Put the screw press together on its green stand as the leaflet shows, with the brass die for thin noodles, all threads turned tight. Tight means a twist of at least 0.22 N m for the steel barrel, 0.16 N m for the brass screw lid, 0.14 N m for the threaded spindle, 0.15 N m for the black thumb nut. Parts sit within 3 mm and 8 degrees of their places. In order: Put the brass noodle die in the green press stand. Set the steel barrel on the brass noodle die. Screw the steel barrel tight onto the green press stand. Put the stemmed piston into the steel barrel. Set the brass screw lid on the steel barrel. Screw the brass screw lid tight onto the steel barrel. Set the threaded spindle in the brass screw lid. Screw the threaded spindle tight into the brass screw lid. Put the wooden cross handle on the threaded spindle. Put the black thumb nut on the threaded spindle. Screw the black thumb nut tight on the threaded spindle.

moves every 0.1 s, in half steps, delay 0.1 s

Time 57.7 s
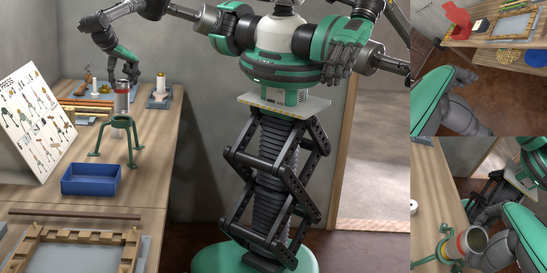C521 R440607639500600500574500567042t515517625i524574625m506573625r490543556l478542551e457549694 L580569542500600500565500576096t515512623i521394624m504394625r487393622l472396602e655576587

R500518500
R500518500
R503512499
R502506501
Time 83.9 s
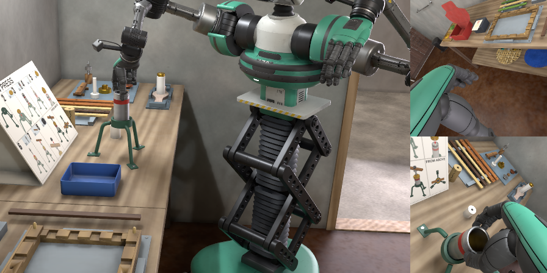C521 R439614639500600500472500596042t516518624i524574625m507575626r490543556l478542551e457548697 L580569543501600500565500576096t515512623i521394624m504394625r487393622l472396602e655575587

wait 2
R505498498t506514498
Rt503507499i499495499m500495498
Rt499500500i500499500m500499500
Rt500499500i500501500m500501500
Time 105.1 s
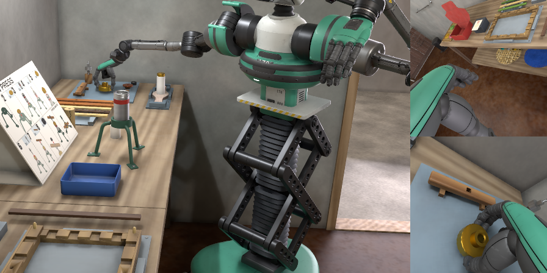C521 R393658817500600500405500530053t515512624i523580625m506579625r490540561l479539555e493598776 L580569543500600500565500576096t515512623i521394624m504394625r487393622l472396602e655575587

R522452414500472500500r500501497l500501498
R529448393500462500500
R533446379500452500500e547508512
R535446375498442499500e534508506
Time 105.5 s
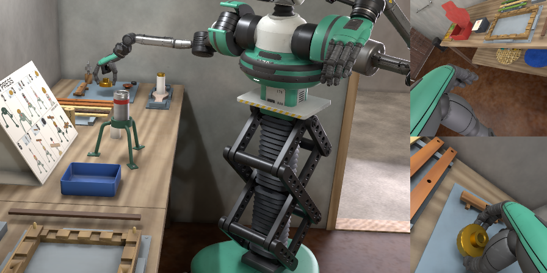C521 R398648798500600501400500510053t515512624i523580625m506579626r490541557l479540552e505598780 L580569543500600500565500576096t515512623i521394624m504394625r487393622l472396602e655575587

R533448375498432499500r500501499l500501499e518502504
R533450375498420499500e499496502
R532452377498410499500e481492498
R530456382499406497500t500514498r499502499e463488495
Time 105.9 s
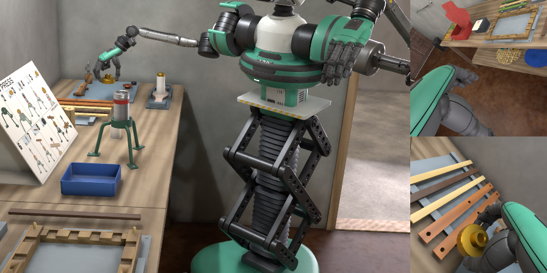C521 R405637771500600501408500461053t515512625i523580625m506579626r490542556l478541551e510599782 L580569543500600500565500576096t515512623i521394624m504394625r487393622l472396602e655575587

R526458389498406499500e449486491 Le496506498
R525462397498404499500e441486485
R525462402498404499500e432478481
R524464406498404499500e425472476
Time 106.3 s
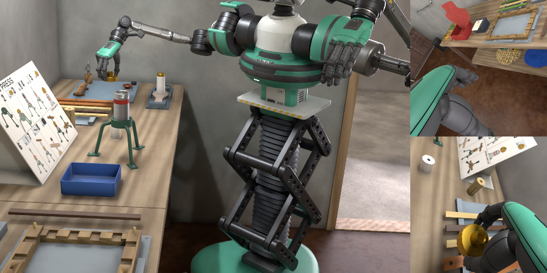C521 R411628748500600501455501411053t515512624i523580625m506579626r490543556l478541551e500596780 L580569543500600500565500576096t515512623i521394624m504394625r487393622l472396602e655576587

R523466407498406499500
R523466407499406497500
R523466407499404497500
R523466407498404499500
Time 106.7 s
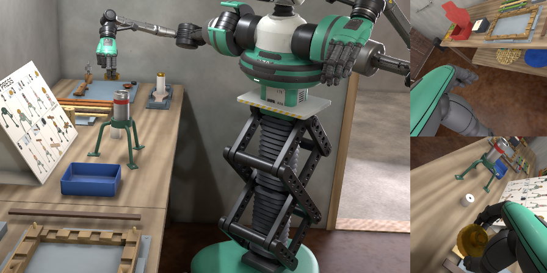C521 R417621728500600501523501403053t515512624i523580625m506579626r490543556l478541551e485588775 L580569543500600500565500576096t515512623i521394624m504394625r487393622l472396602e655576587

R524466406500406500500
R526466400500408500500
R528466396500408500500
R531464389500408500500
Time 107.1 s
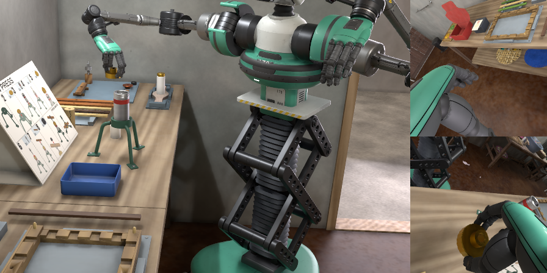C521 R422614707500600501581501442053t515512624i523580625m506579626r490543556l478541551e468574762 L580569543500600500565500576096t515512623i521394624m504394625r487393622l472396602e655575587

R532462381500410500500e448424390
R535462375498416499500e457424379
R534460371498424499500
R537464370500434500500
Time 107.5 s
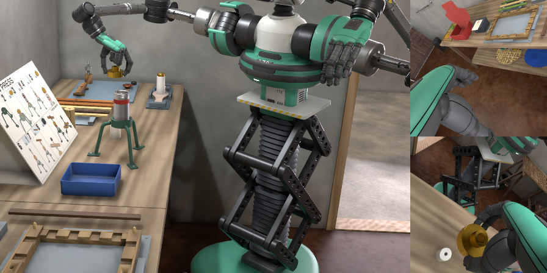C521 R428607682500600500600500506053t515512624i523580625m506579626r490543556l478541551e456558739 L580569543501600500565500576096t515512623i521394624m504394625r487393622l472396602e655575587

R536468372500446500500
R532474383500458500500e509466375
R528482396499466502500e522460385
R523490416499476502500e527470409
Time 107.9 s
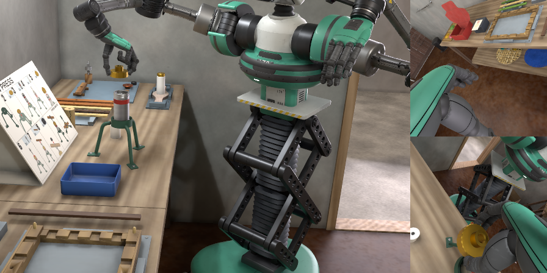C521 R435600654501600501589499546053t515512624i523580625m506579626r490543556l478541551e454549711 L580569542500600500565500576096t515512623i521394624m504394625r487393622l472396602e655575587

R519498436497482501500e521486431
R511508461497488501500t499514498m501493498e512500457
R504512480500494500500e507506479
R501506494500498500500e502502490
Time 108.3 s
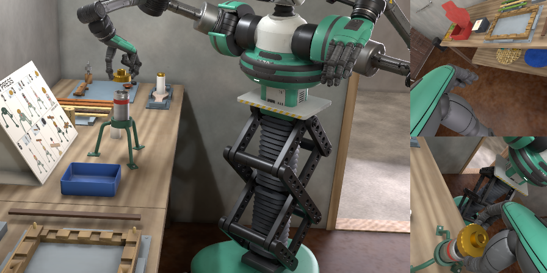C521 R439600640500600500581500559053t515512624i523580625m506579626r490543556l478541551e458546694 L580569542500600500565500576096t515512623i521394624m504394625r487393622l472396602e655575587

hold
R501498503
hold
R500500500t501514499
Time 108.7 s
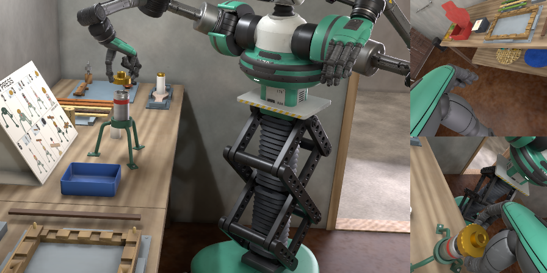C521 R439601639500600500580500560053t514512624i524580625m507579625r490543556l478541551e459546693 L580569542500600500565500576096t515512623i521394624m504394625r487393622l472396602e655575587

R500508500
R499514502
R501520503e492516503
R502524501e491524507
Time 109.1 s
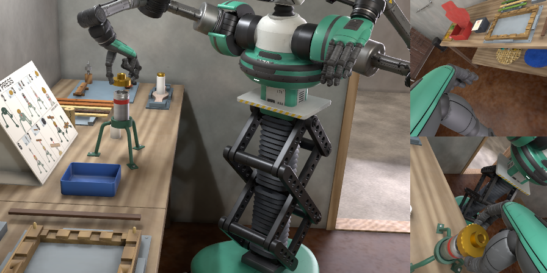C521 R439603639500600500580500560053t514512624i524580625m507579625r490543556l478541551e458547693 L580569542500600500565500576096t515512623i521394624m504394625r487393622l472396602e655575587

R500524500t502514499e494518504
R499520502e496508498
R500514500
R500510500
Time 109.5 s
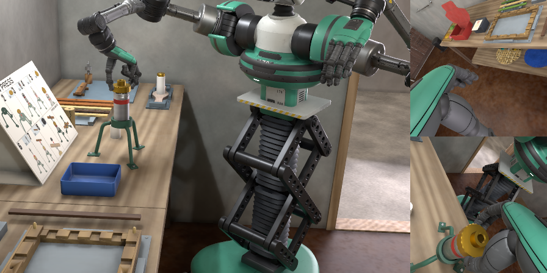C521 R439608639500600500580500560053t515512624i524580625m507579625r490543556l478541551e457550694 L580569542500600500565500576096t515512623i521394624m504394625r487393622l472396602e655575587

hold
hold
hold
hold
R500498500500506500500
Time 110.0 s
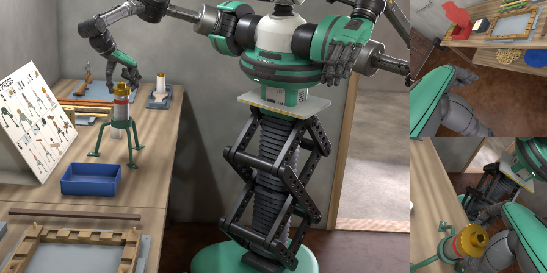C521 R439610639500600500580500560053t515512624i524580625m507579625r490543556l478541551e457551694 L580569542500600500565500576096t515512623i521394624m504394625r487393622l472396602e655575587

R500498500500514500500
R499498502500526500500
R499498502500540500500
R502498501500568500500
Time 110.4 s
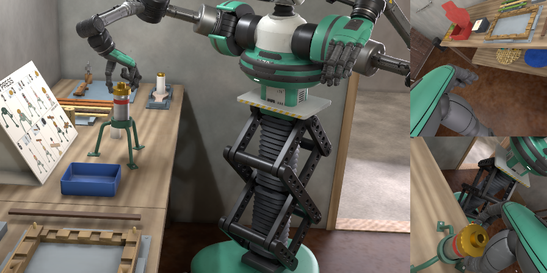C521 R439610639500600500586500551053t514512624i524580625m507579625r490543556l478541551e456552695 L580569542500600500565500576096t515512623i521394624m504394625r487393622l472396602e655575587

R502498501500596500500
R499498502498610499500t503514499m499493499e480520600
R499498502498612499500
R501498503498612499500
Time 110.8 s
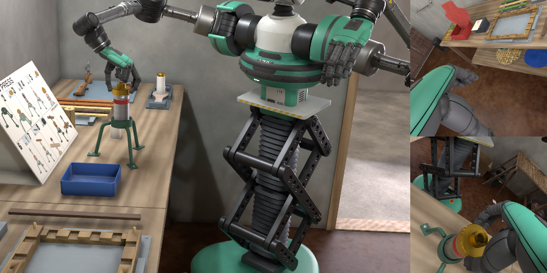C521 R439610639500600501599500490053t514512624i524580625m507579625r490543556l478541551e453554709 L580569542500600500565500576096t515512623i521394624m504394625r487393622l472396602e655575587

R502498501498612499500e508504611
R502498501498612499500
R502498501498610499500
R502498501498604499500
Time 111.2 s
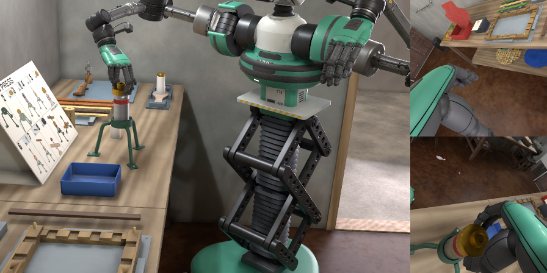C521 R439610639500600501559501419053t515512625i523580625m506579625r490543556l478541551e454556732 L580569542500600500565500576096t515512623i521394624m504394625r487393622l472396602e655575587

R502498501497596501500
R504498500497592501500
R504496500498590499500e506516522
R503498499498590499500
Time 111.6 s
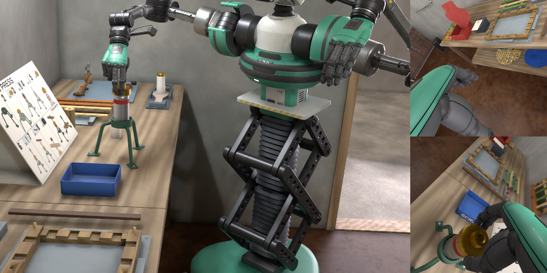C521 R439610639500600501490501401053t515512625i523580625m506579625r490543556l478541551e458559745 L580569543500600500565500576096t515512623i521394624m504394625r487393622l472396602e655575587

R503498499500594500500e490506483
R503496497499600502500
R503498497499606502500
R503498497500608500500
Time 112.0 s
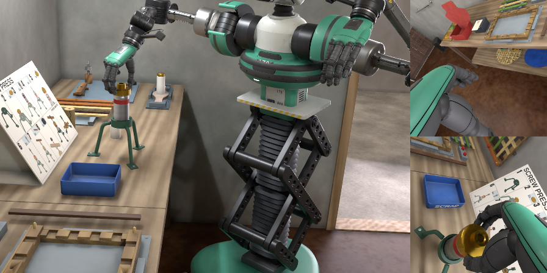C521 R439610639501600500435501424053t515512625i523580625m506579626r490543556l478541551e456560742 L580569543500600500565500576096t515512623i521394624m504394625r487393622l472396602e655575587

R503498497500610500500e486458398
R503498497502612501500e493452390
R502498496502612501500
R502498496502612501500e506476396
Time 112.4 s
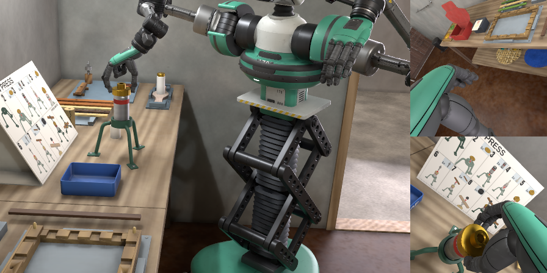C521 R439610639501600499400501506053t515512625i523580625m506579626r490543556l478541551e453552723 L580569543500600500565500576096t515512623i521394624m504394625r487393622l472396602e655575587

R502498496502610501500e514476403
R502498496500610500500e522470409
R501500498500612500500e525472422
R501498498500608500500e522486435
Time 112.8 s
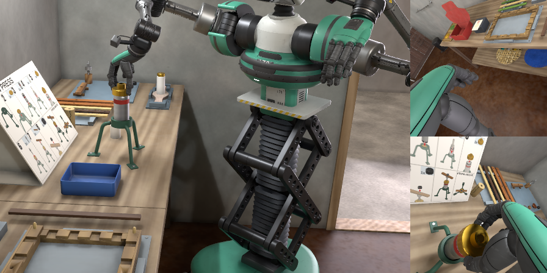C521 R439610639500600499436500577053t514512625i523580625m506579626r490543556l478541551e456547703 L580569543500600500565500576096t515512623i521394624m504394625r487393622l472396602e655575587

R501498498501570498500
R499498497501526498500
hold
hold
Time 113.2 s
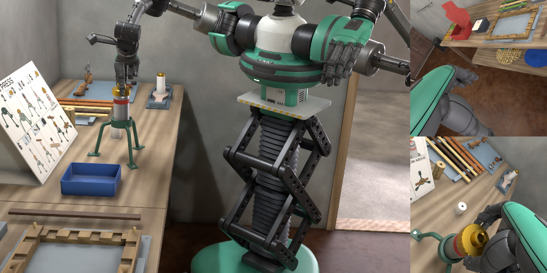C521 R439610639500600500483500599053t515513625i523580625m506580626r490543556l478541551e458546694 L580569542500600500565500576096t515512623i521394624m504394625r487393622l472396602e655575587

R501498498499494502500t501511499i499494500m501493499
R500498500500486500500t500504500i500498500m500497500
R498498499500470500500t499499500i500501500m500501500
R498496499500452500500t499499500
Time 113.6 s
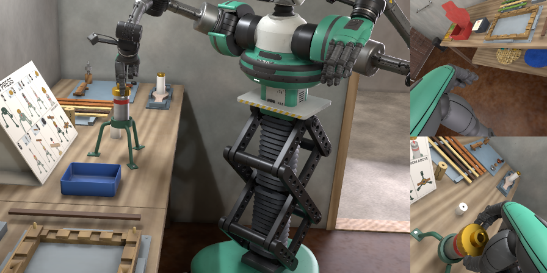C521 R439610639500600500479500598053t516512625i523581626m506580626r490543556l478541551e458545695 L580569543500600500565500576096t515512623i521394624m504394625r487393622l472396602e655575587

R500496500500426500500t500498500i500502500m500502500e497482538
R502496501500404500500t500498500i500502500m500502500
R502498501499392502500t500496500i500504500m500503500e492486573
R500500500499390502500i500502500
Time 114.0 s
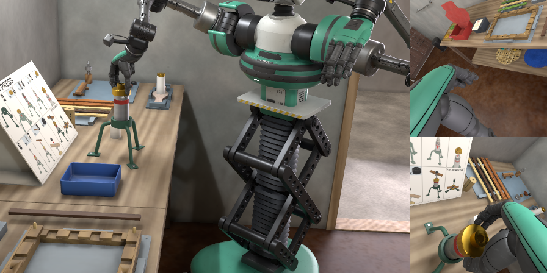C521 R439610639500600500432500574058t515510625i523583625m506582626r490543556l478541551e457543703 L580569542500600500565500576096t515512623i521394624m504394625r487393622l472396602e655575587

R500500500500390500500t500498500m500503500r500499501l500500501
R500500500500392500500m500501500r500498504e489542606
R499500502500392500500t500501500r500499503l501498505
R499498502500390500500r500498506l500499503e501568607
